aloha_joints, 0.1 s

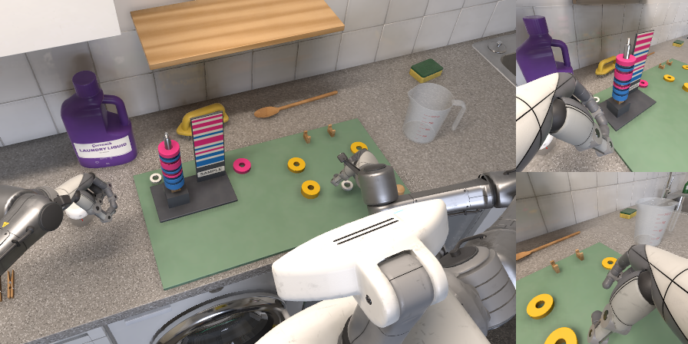R joints 35 75 -67 136 9 -85 154, 564 -331 83, 51 27 -82, 48 -88 0, 23, tips 15 23 123, 17 78 123, 7 47 80, -11 44 71. L joints 56 82 -57 117 106 -38 28, 595 240 185, -23 -53 -82, -92 40 0, 0, tips 18 -43 122, 20 -56 123, 7 -47 73, -10 -44 65. Torso joints 792. Camera -78 221 1054, 57 -28 -77, -41 -91 3
[0.971, 1.424, -0.987, 2.042, 1.845, -0.656, 0.491, 0.00, 0.018, -0.043, 0.122, 0.020, -0.056, 0.123, 0.007, -0.047, 0.073, -0.010, -0.044, 0.065, 0.608, 1.309, -1.165, 2.380, 0.158, -1.476, 2.687, 0.22, 0.015, 0.023, 0.123, 0.017, 0.078, 0.123, 0.007, 0.047, 0.080, -0.011, 0.044, 0.071, 0.792]

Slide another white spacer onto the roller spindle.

[0.971, 1.422, -0.987, 2.039, 1.845, -0.658, 0.489, 0.01, 0.018, -0.044, 0.122, 0.020, -0.053, 0.122, 0.007, -0.047, 0.074, -0.010, -0.044, 0.066, 0.526, 1.325, -1.165, 2.325, 0.092, -1.412, 2.723, 0.22, 0.015, 0.023, 0.122, 0.017, 0.078, 0.123, 0.007, 0.047, 0.080, -0.011, 0.044, 0.071, 0.792]
